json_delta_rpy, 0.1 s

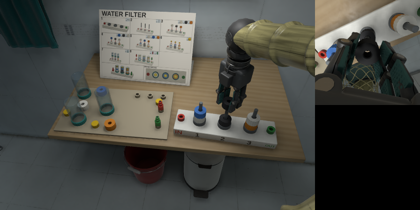R 749 -304 156, 0 0 -100, -53 -85 0, 38. Base. Camera 159 -322 722, 63 29 -72, 36 -93 -6

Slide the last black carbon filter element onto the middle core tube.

{"arm": {"position": {"x": 0.3, "y": 0.2, "z": -11.7}, "grip": 0.32}}
